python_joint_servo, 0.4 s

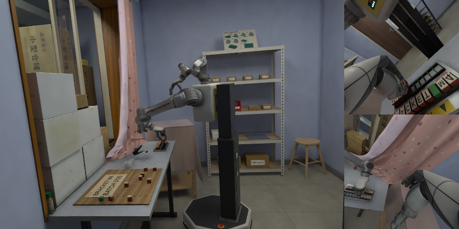R joints 87 90 -42 133 -84 93 -114, 407 -242 483, 0 0 -100, 100 0 0, 104, tips 9 -10 133, 25 112 135, 7 113 135, -11 113 131. L joints 71 23 -95 63 -40 73 50, 489 -65 75, -14 -28 -95, 92 31 -23, 7, tips 16 -34 134, 17 -68 135, 7 -48 68, -11 -46 60. Torso joints 733. Base. Camera -474 1725 598, 43 -89 -14, -90 -42 -7
right.servo_j([1.526, 1.575, -0.724, 2.320, -1.473, 1.618, -1.982])
right.gripper.move(0.104)
right.move_thumb(0.009, -0.010, 0.133)
right.move_index(0.025, 0.112, 0.135)
right.move_middle(0.007, 0.113, 0.135)
right.move_ring(-0.011, 0.113, 0.131)
left.servo_j([1.242, 0.399, -1.658, 1.108, -0.694, 1.281, 0.867])
left.gripper.move(0.007)
left.move_thumb(0.016, -0.034, 0.134)
left.move_index(0.017, -0.068, 0.135)
left.move_middle(0.007, -0.048, 0.068)
left.move_ring(-0.011, -0.046, 0.060)
torso.move(0.733)
base.move(0.000, 0.000, 0.000)

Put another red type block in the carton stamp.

left.servo_j([1.232, 0.366, -1.675, 1.055, -0.700, 1.311, 0.832])
left.gripper.move(0.000)
left.move_thumb(0.016, -0.053, 0.128)
left.move_index(0.020, -0.049, 0.129)
